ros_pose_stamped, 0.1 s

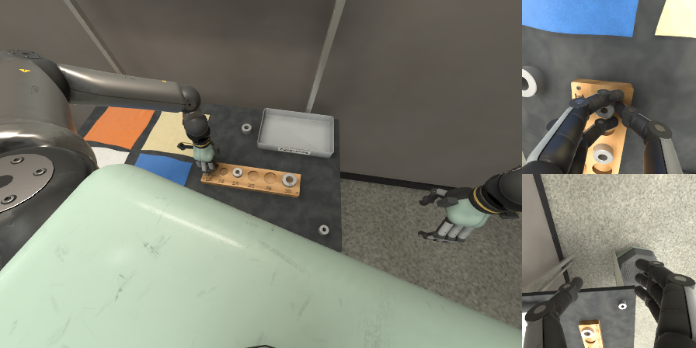R 417 -361 193, -1 0 -100, -97 -24 1, 77, tips 0 -48 145, 23 46 147, 0 47 147, -23 46 147. L 379 363 40, -10 -2 -99, 97 23 -11, 25, tips 0 17 143, 23 11 140, 0 -26 148, -23 9 140. Base. Camera 112 24 735, 41 17 -90, 39 -92 0
right_pose: {position: {x: 0.4166, y: -0.3608, z: 0.1928}, orientation: {x: 0.787, y: -0.617, z: -0.004, w: 0.001}}
right_gripper: {position: 0.0768}
right_thumb: {thumb_x: 0.0000, thumb_y: -0.0479, thumb_z: 0.1447}
right_index: {index_x: 0.0230, index_y: 0.0464, index_z: 0.1468}
right_middle: {middle_x: 0.0000, middle_y: 0.0466, middle_z: 0.1465}
right_ring: {ring_x: -0.0230, ring_y: 0.0459, ring_z: 0.1466}
left_pose: {position: {x: 0.3788, y: 0.3634, z: 0.0404}, orientation: {x: -0.618, y: -0.784, z: 0.039, w: 0.036}}
left_gripper: {position: 0.0251}
left_thumb: {thumb_x: 0.0000, thumb_y: 0.0166, thumb_z: 0.1434}
left_index: {index_x: 0.0230, index_y: 0.0109, index_z: 0.1399}
left_middle: {middle_x: 0.0000, middle_y: -0.0262, middle_z: 0.1481}
left_ring: {ring_x: -0.0230, ring_y: 0.0086, ring_z: 0.1404}
base: {forward: 0.0000, left: 0.0000, turn_left: 0.000}

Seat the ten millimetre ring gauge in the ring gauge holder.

right_pose: {position: {x: 0.4165, y: -0.3607, z: 0.1929}, orientation: {x: 0.787, y: -0.617, z: -0.004, w: 0.001}}
right_gripper: {position: 0.0767}
right_thumb: {thumb_x: 0.0000, thumb_y: -0.0475, thumb_z: 0.1448}
right_index: {index_x: 0.0230, index_y: 0.0469, index_z: 0.1469}
right_middle: {middle_x: 0.0000, middle_y: 0.0462, middle_z: 0.1465}
right_ring: {ring_x: -0.0230, ring_y: 0.0463, ring_z: 0.1466}
left_pose: {position: {x: 0.3777, y: 0.3635, z: 0.0415}, orientation: {x: -0.618, y: -0.784, z: 0.040, w: 0.036}}
left_gripper: {position: 0.0281}
left_thumb: {thumb_x: 0.0000, thumb_y: 0.0207, thumb_z: 0.1434}
left_index: {index_x: 0.0230, index_y: 0.0069, index_z: 0.1404}
left_middle: {middle_x: 0.0000, middle_y: -0.0274, middle_z: 0.1471}
left_ring: {ring_x: -0.0230, ring_y: 0.0046, ring_z: 0.1409}
